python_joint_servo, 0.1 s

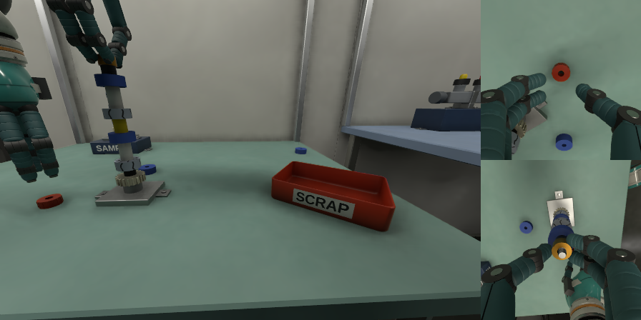R joints 136 29 -77 65 108 -99 -92, 527 64 238, 0 1 -100, -94 35 0, 16, tips 0 -18 146, 12 14 147, -12 16 147. L joints 133 66 -112 99 -70 66 86, 536 194 71, 1 -2 -100, 83 56 -1, 34, tips 0 26 146, 12 -25 147, -12 -25 147. Torso joints 377. Base. Head -19 18. Camera 183 -30 164, 90 -31 -30, -32 -95 0
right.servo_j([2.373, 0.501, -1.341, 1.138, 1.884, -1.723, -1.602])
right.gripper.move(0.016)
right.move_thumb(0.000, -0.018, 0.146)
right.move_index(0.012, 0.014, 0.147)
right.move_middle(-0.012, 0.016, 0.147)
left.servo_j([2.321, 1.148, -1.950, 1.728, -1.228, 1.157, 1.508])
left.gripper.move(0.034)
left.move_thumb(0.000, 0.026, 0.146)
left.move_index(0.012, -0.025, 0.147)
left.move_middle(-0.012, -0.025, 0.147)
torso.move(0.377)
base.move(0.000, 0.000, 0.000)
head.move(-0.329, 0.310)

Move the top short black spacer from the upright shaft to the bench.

right.servo_j([2.380, 0.499, -1.336, 1.128, 1.886, -1.732, -1.606])
right.gripper.move(0.000)
right.move_thumb(0.000, -0.010, 0.143)
right.move_index(0.012, 0.011, 0.145)
right.move_middle(-0.012, 0.011, 0.145)
left.servo_j([2.356, 1.160, -1.932, 1.728, -1.203, 1.202, 1.517])
left.move_index(0.012, -0.025, 0.146)
head.move(-0.326, 0.309)
